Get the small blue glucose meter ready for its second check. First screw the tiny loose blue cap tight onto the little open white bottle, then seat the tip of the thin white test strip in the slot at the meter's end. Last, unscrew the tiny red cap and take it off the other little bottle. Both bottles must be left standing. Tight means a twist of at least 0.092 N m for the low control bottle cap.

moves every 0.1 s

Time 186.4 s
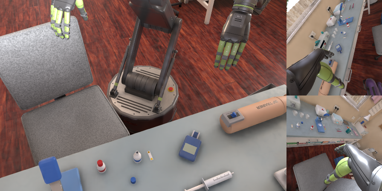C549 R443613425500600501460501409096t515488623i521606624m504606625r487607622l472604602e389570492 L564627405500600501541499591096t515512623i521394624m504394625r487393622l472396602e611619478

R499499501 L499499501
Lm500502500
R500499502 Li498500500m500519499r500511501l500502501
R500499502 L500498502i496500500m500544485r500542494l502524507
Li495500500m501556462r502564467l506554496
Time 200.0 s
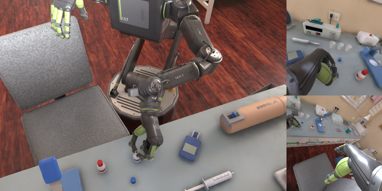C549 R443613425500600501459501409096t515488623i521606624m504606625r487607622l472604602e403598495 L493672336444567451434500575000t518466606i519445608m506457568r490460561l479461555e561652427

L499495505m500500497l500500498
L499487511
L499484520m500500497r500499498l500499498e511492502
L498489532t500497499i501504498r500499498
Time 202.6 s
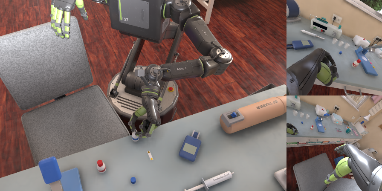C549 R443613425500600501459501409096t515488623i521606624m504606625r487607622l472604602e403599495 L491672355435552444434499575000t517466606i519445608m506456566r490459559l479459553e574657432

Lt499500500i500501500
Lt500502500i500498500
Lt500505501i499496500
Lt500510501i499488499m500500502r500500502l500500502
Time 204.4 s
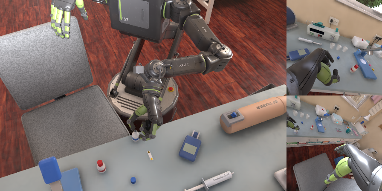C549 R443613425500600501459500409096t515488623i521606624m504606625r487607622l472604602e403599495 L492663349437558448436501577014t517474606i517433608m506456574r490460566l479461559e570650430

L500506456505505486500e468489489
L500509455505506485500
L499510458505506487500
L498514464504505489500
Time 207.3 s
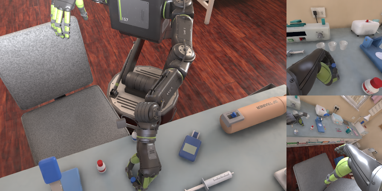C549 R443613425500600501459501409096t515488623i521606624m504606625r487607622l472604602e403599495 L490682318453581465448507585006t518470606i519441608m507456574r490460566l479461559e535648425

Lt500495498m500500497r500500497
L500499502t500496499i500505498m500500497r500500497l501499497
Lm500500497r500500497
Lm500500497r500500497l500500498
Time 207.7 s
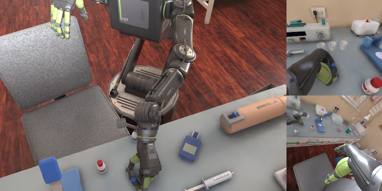C549 R443613425500600501459501409096t515488623i521606624m504606625r487607622l472604602e403599495 L490682318453581465448507585003t518467606i518441608m507456569r490460561l479460555e535648425

Lt500496498i501506497m500500497r500500497l500500498
L501493502t500495498i501507497m500500497l500500498
L503483503m500500497r500499497l500499498
L504471507500498500500t500497498i501505497m500500497
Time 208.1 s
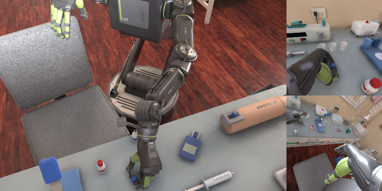C549 R443613425500600501459501409096t515488623i521606624m504606625r487607622l472604602e403599495 L491679318453581465448507585003t518467606i518441608m507456565r491460558l479460553e537647425

L505465513500494500500t500499499i501504498m500499498r499499499l500499499e518485499
L503469519500490501500m500499501r499498500l500499500
L501481523500486500500m500500502r499499501l500500501
L498490525500483500500t500498499l500500501
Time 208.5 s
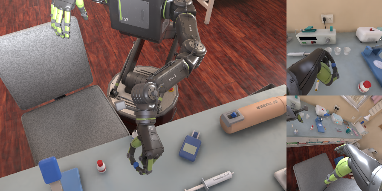C549 R443613425500600501459500409096t515488623i521606624m504606625r487607622l472604602e403599495 L493668325459581459437507577004t518467606i518441608m507455565r490458558l479459552e544642424

L497494525500482500500t500497498i501505497m500500499
L497495525500482500500t500496498i501506497r500499499l500499499
L497495525501482500500m500499498r500499498
L497496525501482500500t500495498i501507497l500499498
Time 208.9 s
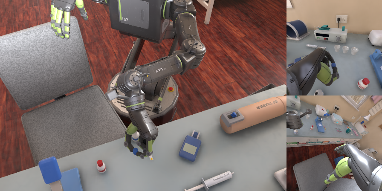C549 R443613425500600501459501409096t515488623i521606624m504606625r487607622l472604602e403599495 L493666334469581450420507560004t518467606i519441608m507455564r490458558l478459552e543641424

L497496526500482499500
L497496526500482499500t500495497m500500499e483495501
L497496524501482500500r500499499
L497496524501482500500
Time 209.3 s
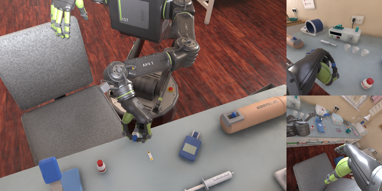C549 R443613425500600501459501409096t515488623i521606624m504606625r487607622l472604602e403599495 L492664345486581443406507533004t518467606i518441608m507455563r490457556l478458551e537640425

L497497523501483500500
L498498520500485500500
L499500517500487500500t500496498i501506497
L499504513501491500500t500498499i501504498
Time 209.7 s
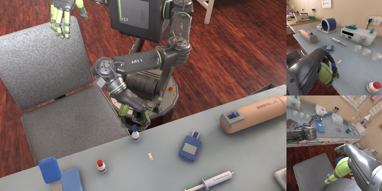C549 R443613425500600501459501409096t515488623i521606624m504606625r487607622l472604602e403599495 L492664354499581441401507511004t518467606i518441608m507455563r490457556l478458551e530640426

L499508507501495500500t499499499m500500502r500501502l501501501
L500508503m500501503l501501502
L500504501r500501503
Lt500499499m500501502l500500502
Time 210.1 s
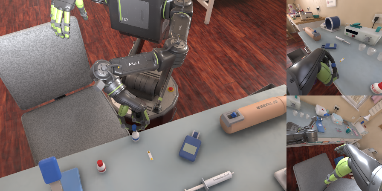C549 R443613425500600501459501409096t515488623i521606624m504606625r487607622l472604602e403599495 L492667356502581442400507506004t518467606i519441608m507456565r490458558l479459552e528642426

hold
hold
L501500500498502501500
L503501498497504502500
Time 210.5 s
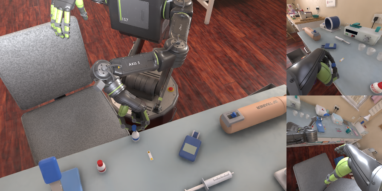C549 R443613425500600501459501409096t515488623i521606624m504606625r487607622l472604602e403599495 L492667355501581441400507507003t518467606i519441608m507456566r490458559l478459554e529642426

L503501498498503502500
L501501500
L500502501
L500503501
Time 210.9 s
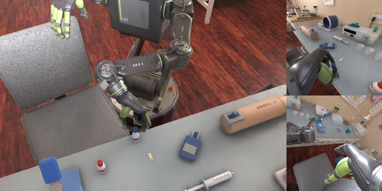C549 R443613425500600501459501409096t515488623i521606624m504606625r487607622l472604602e403599495 L493668355498580440401505510003t518467606i519441608m507456566r490458559l478459554e532643425

L500503501
L500503501
L500503501
L500502501
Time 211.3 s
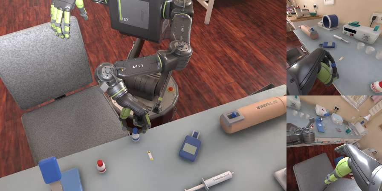C549 R443613425500600501459501409096t515488623i521606624m504606625r487607622l472604602e403599495 L493670355498580440401505510003t518467606i519441608m507456566r490458559l478459554e532644425

L500501501
hold
hold
L500499501500507500500e513498499
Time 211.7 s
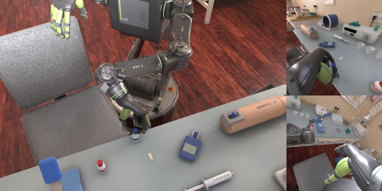C549 R443613425500600501459501409096t515488623i521606624m504606625r487607622l472604602e403599495 L492671355497580440401505511003t518467606i519441608m507456566r490458559l478459554e532645425

L500499501500515500500
L501498501499519500500
L501498501499522500500
L500498500500525500500
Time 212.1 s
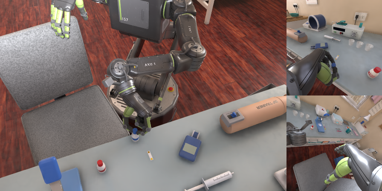C549 R443613425500600501459501409096t515488623i521606624m504606625r487607622l472604602e403599495 L492671355479579443409505541003t518467606i519441608m507456566r490458559l478459554e545645424

L500498500500526500500
L500498501500528500500e539499505
L500498501500529500500
L501498500499531500500t500498499l501501500
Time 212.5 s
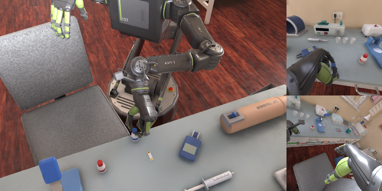C549 R443613425500600501459501409096t515488623i521606624m504606625r487607622l472604602e403599495 L491671355457580457434505575003t518467606i519441608m507456566r490458559l478459554e561645427

L500499500499531500500
L500499500500532500500t500497498i500505497m500499499r500500499l500500499
L499499501500532500500t500496498m500499498r500499498l500499498e525500510
L500499501500532500500i501506497
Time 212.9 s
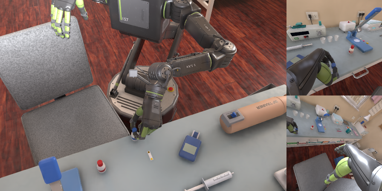C549 R443613425500600501459500409096t515488623i521606624m504606625r487607622l472604602e403599495 L490671356443580482477505597004t518467606i518441608m507455565r490458558l478459552e574647431

L500499500500532500500t500495497i501507497m500500498r500499498
L500499500500531500500
L499499500500529500500l500500499
L499500500499529500500t500496498i501506497
